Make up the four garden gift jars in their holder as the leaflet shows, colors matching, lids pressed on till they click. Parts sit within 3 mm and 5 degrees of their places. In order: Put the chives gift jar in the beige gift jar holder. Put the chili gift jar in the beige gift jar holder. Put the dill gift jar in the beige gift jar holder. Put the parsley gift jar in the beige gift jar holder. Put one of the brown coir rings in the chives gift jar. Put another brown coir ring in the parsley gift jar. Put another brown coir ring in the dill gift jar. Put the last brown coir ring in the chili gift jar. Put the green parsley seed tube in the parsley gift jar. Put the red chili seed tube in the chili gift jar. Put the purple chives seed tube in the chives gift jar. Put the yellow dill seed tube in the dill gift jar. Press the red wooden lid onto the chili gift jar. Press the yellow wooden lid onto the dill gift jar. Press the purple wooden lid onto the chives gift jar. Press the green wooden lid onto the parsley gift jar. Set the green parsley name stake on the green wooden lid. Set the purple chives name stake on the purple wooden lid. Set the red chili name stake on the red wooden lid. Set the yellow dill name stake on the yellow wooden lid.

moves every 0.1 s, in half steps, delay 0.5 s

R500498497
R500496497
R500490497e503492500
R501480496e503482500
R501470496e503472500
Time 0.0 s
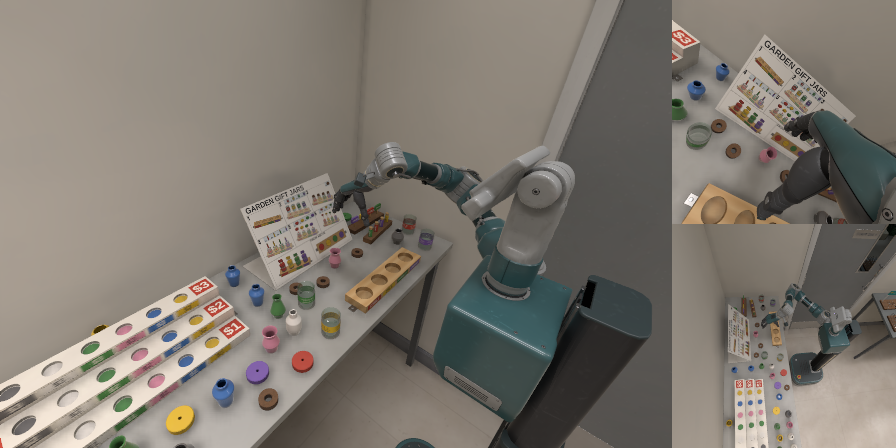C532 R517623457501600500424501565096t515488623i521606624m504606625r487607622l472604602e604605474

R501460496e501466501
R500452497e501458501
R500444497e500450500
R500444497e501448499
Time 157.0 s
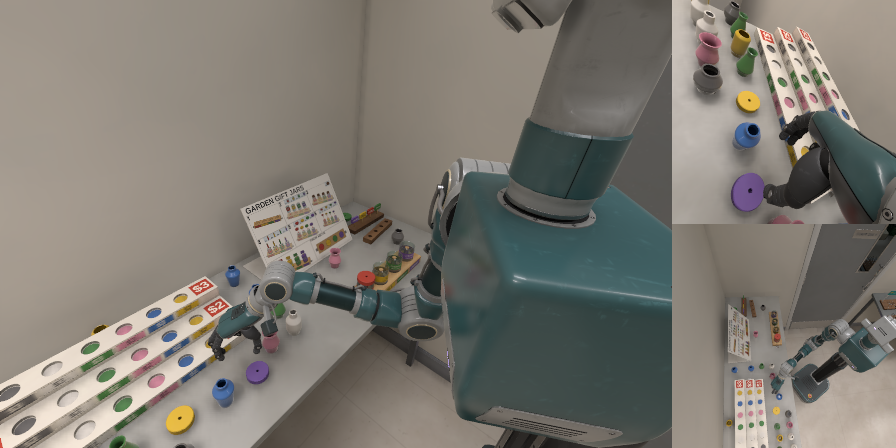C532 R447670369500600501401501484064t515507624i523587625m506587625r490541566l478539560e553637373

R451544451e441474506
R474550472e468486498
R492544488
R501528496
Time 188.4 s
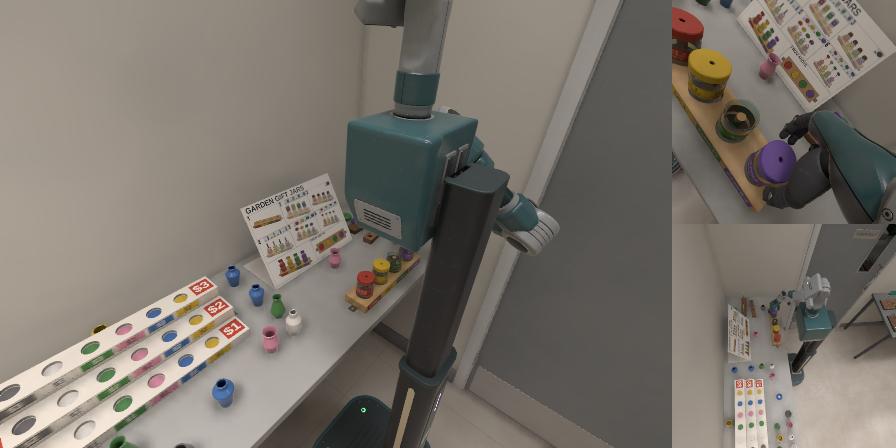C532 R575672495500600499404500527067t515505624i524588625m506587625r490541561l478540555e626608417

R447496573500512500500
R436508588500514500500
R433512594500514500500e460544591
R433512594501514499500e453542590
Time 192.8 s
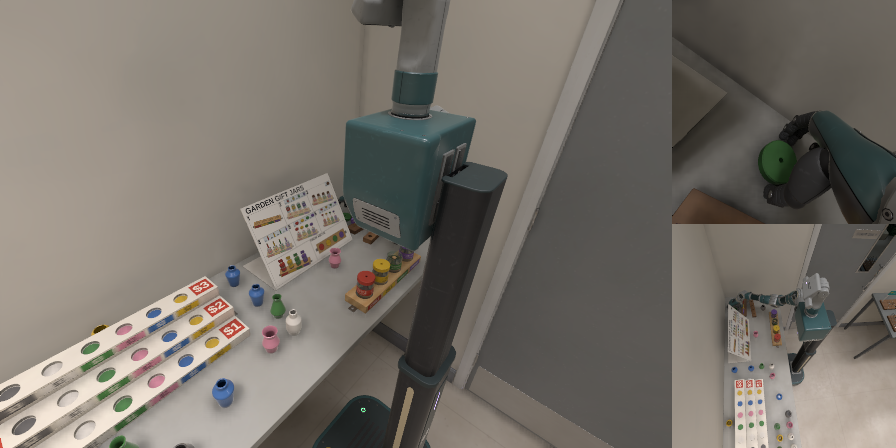C532 R520693575500600500425500566064t515507624i524587625m506587625r490540566l479539560e566619487

Ri500495500m500495500
Rt500503500i500495500m500495500
Rt500498500i499500500m500495500
Rt501507500i500497500m500497499
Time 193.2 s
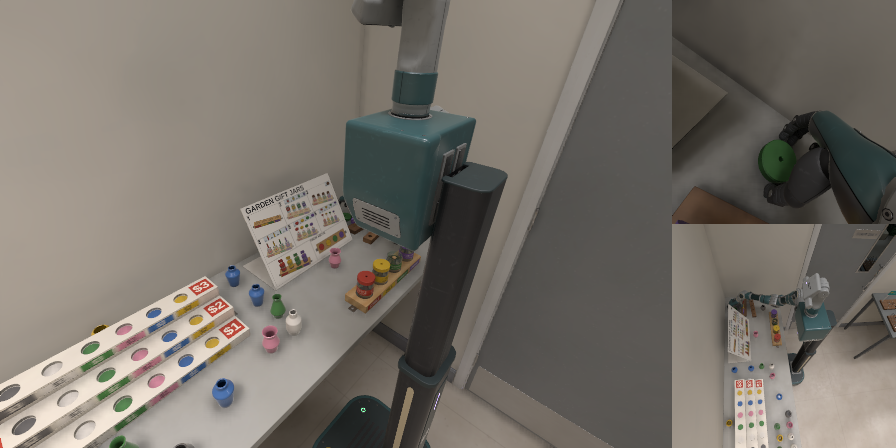C532 R520693575500600500425500566061t515509624i524585625m506586626r490540566l479539560e566619487

Rt502526495i499489498m500490497r500500498l500500498
Rt504543487i499480496m500483494r500500497
Rt504546484i498477495m500479493l501500497
R501494496t504546483i497474494m499476492r500500497
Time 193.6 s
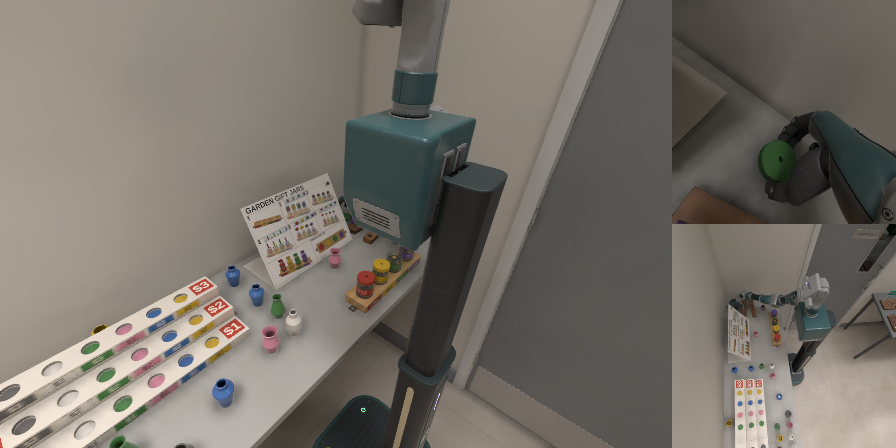C532 R520693575500600500425500566053t515512624i524580625m506580626r490540566l479539560e566619487

R500478494r500500497l501500497
R504454490500498500500
R510432474500496500500r500500497l500500498
R519418455500492500500l500500498
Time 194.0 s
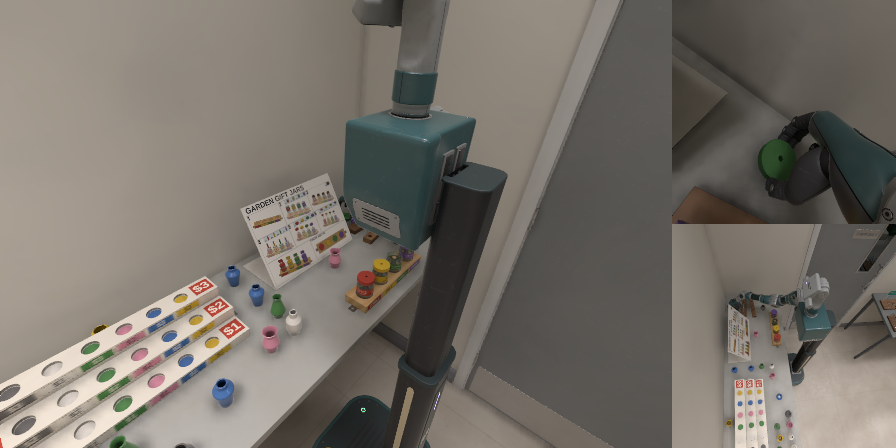C532 R520693575500600500425500566049t516516624i524580625m506579625r490540564l479539558e566619487

R530420432500488500500
R536428416500486500500t503545483m501477493r500501498l500501498
R541448399499482499500
R545466392499480499500e582506437
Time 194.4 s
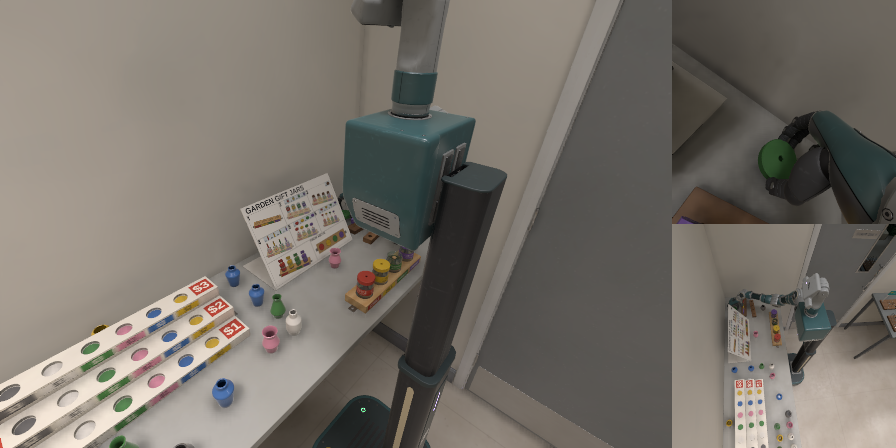C532 R520687574500600500424500565048t516516624i523580625m505579625r490540561l479540555e569620486

R546480388497480500500r500501499l500501499
R546486388499480501500
R546486388499480501500
R547488386500480500500r499501499l500501499
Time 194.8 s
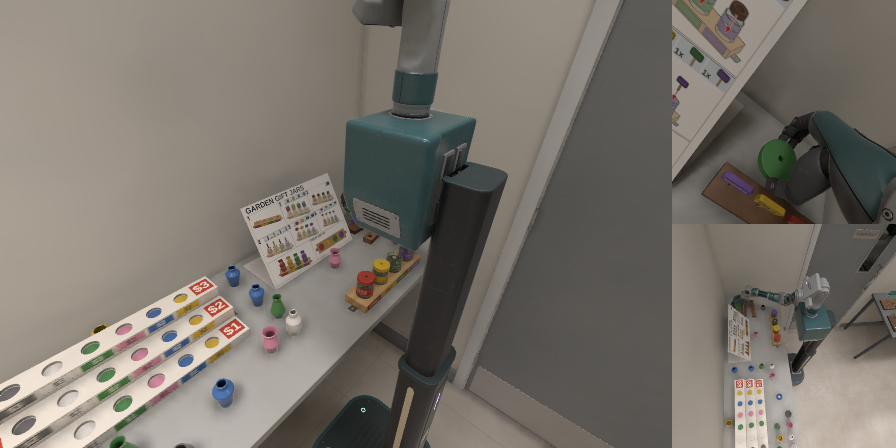C532 R526672561500600501419499559048t515516624i523580625m505579625r490540558l479540553e585623478

R547488386499480499500
R546488388497478500500e560476419
R547488389497478500500
R547488389500480500500
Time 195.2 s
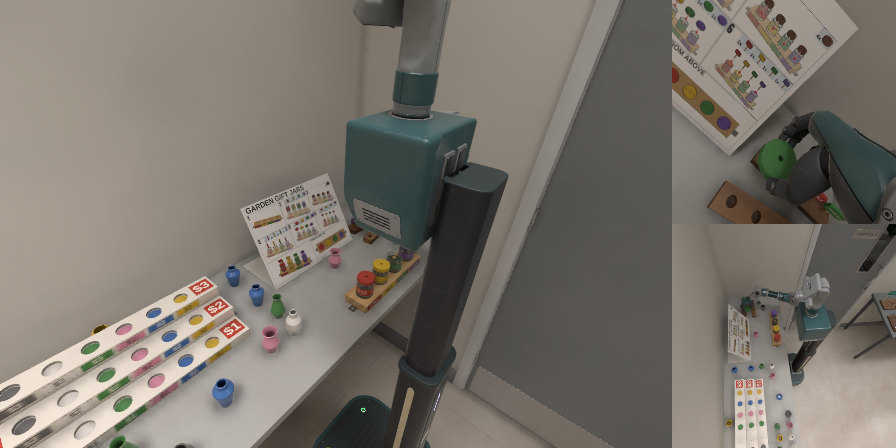C532 R535668539500600501412499547048t515516624i523580625m506579625r490541557l478541552e601623464

R547488389500480500500
R545488389497480500500
R543488390497480500500
R542490395499480499500e531448409
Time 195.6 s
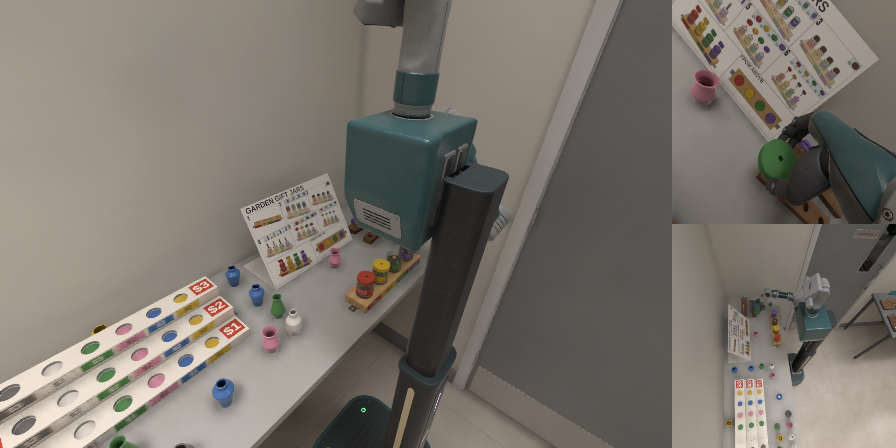C532 R544665517500600501406500534048t515516624i523580625m506579625r490542556l478542551e615619448

R536504413500484500500e508468415
R524522435500488500500e487494428
R511534464e483508457
R504534487e487512485
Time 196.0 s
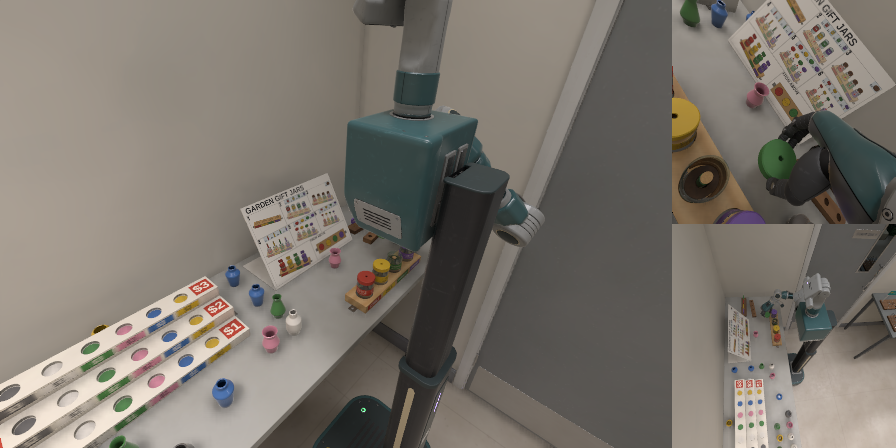C532 R553662495500600500402500521048t515516624i523580625m506579625r490542556l478542551e625611430

R499522499e493508502
R497510500e497504503
R499502499499500499500e500500503
hold
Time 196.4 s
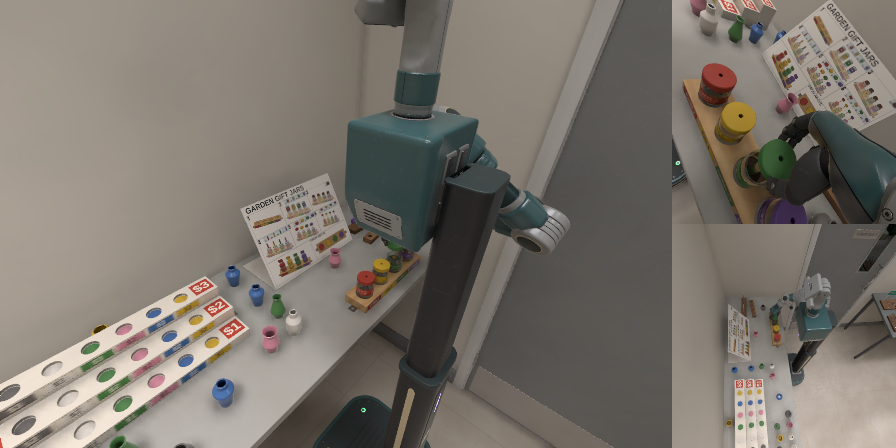C532 R560664479499600501401499511048t515516624i523580625m506579625r490542556l478542551e628604412

hold
R497506500500500503500
R497514503
R497516503500500503500
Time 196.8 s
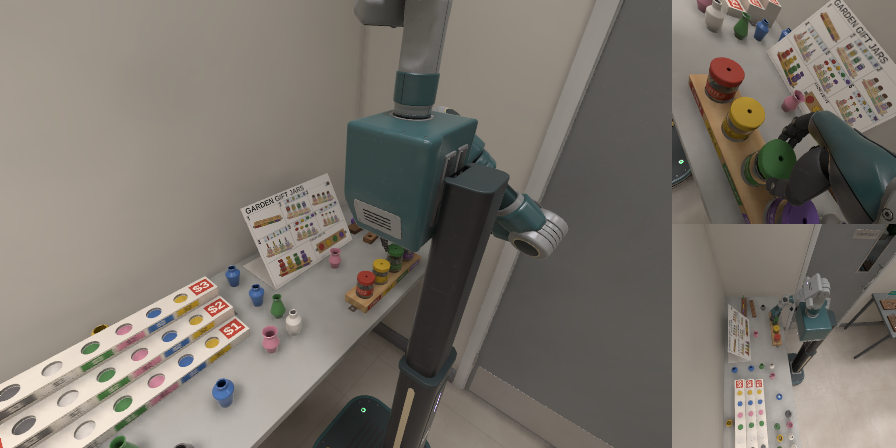C532 R561668478500600500401500511048t515516624i523580625m506579625r490542556l478542551e626606410

R497512503
R497512500
R496516499
R496518499
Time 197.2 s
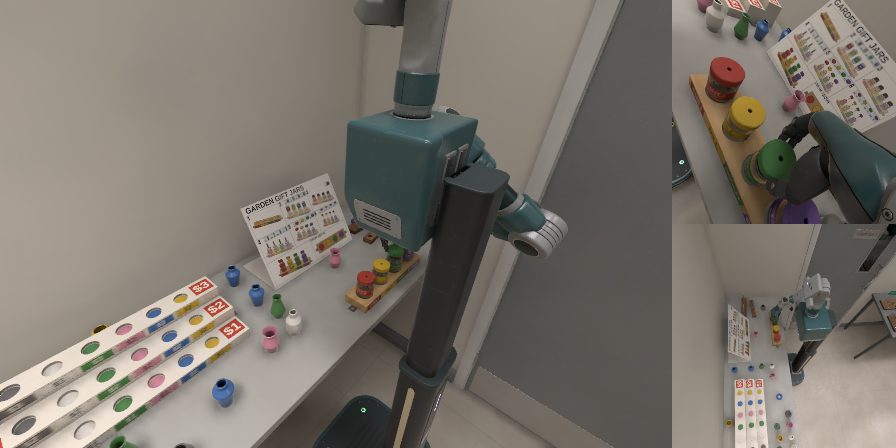C532 R561669478499600500401499511048t515516624i523580625m506579625r490542556l478542551e626606410

R497516500
R499508499
R500498497
R500490497
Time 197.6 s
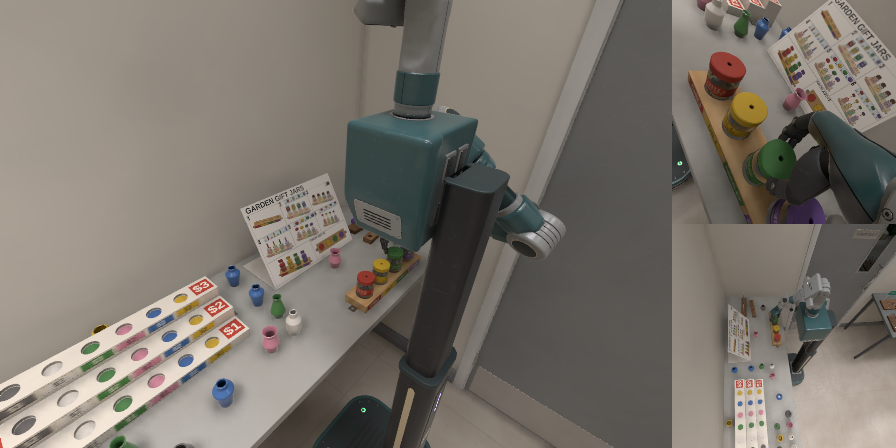C532 R561672478498600500401498511048t515516624i523580625m506579625r490542556l478542551e625607410

R499484499
R499484499
hold
hold
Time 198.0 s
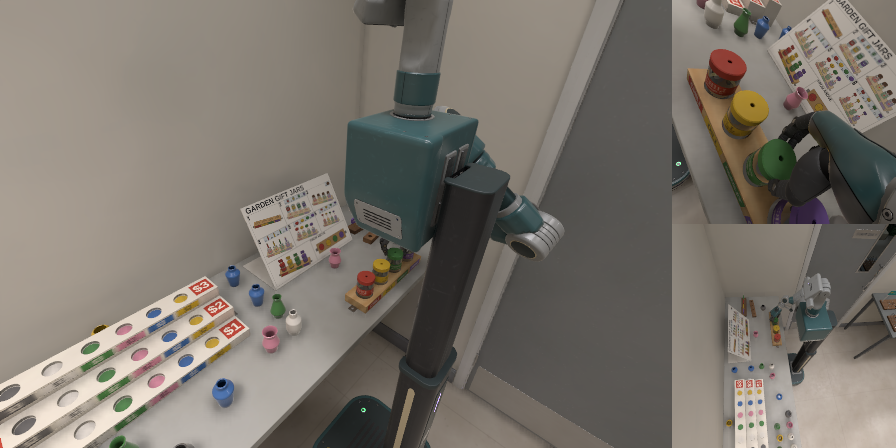C532 R560673479497600500401497511047t512516624i523579625m506578625r490542556l478542551e625607410

Rt507546483r500501500
hold
R497502500
R497506500
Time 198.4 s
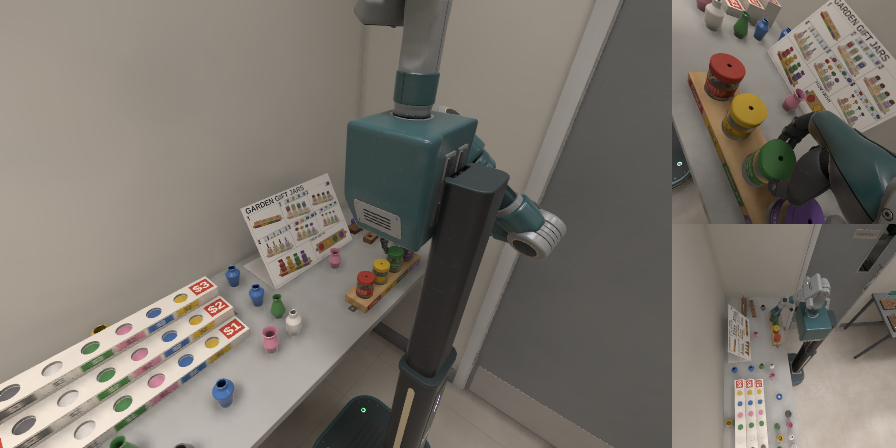C532 R561671478498600500401498511047t512516624i524579625m506578625r490542556l478542551e625606410

R499508499
R499508499
R497506497t508546483
R499504499
hold
